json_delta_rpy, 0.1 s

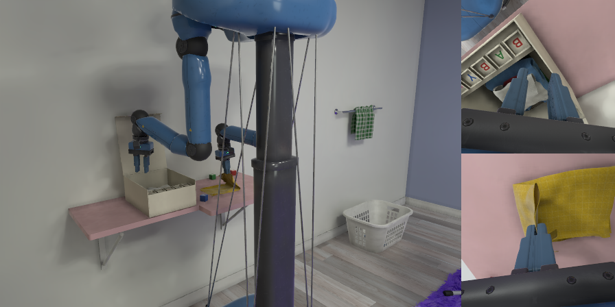R 409 -160 102, 0 -12 -99, 4 99 -12, 2. L 385 318 199, 9 0 -100, 70 71 6, 30. Base. Camera -949 846 556, 78 -59 -21, -61 -79 -1

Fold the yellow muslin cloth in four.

{"right": {"position": {"x": 1.0, "y": 11.9, "z": -3.0}, "rotation": {"roll": -1.1, "pitch": 0.4, "yaw": 0.0}, "grip": 0.00}}
